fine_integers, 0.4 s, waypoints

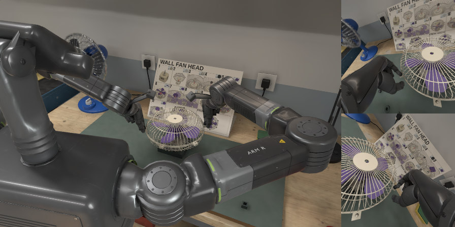R 512 -281 154, 1 0 -100, 95 30 1, 12, tips 15 27 125, 15 66 125, 6 43 74, -10 40 66, -21 39 59. L 436 -43 154, 8 -25 -96, -95 -30 0, 12, tips 15 -27 124, 15 -65 125, 6 -43 74, -10 -41 66, -22 -39 60. Base. Camera -286 -301 714, 82 17 -55, 20 -98 -1
51180,-28125,15436,18510,25305,43,1216,1483,2719,12477,1531,6560,12502,616,4310,7352,-969,4035,6578,-2145,3902,5919,43559,-4259,15383,23970,-17523,3246,1246,1485,-2691,12416,1546,-6538,12539,624,-4335,7428,-1003,-4056,6562,-2164,-3912,5956,0,0,0

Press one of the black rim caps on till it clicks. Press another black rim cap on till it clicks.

50948,-28417,14469,18533,25331,-15,1293,1472,2731,12477,1513,6632,12530,624,4344,7356,-974,4035,6592,-2120,3906,5924,43187,-4162,14460,23963,-17529,3179,1368,1493,-2678,12415,1460,-6687,12570,613,-4343,7381,-1009,-4059,6519,-2157,-3908,5962,-1,14,2
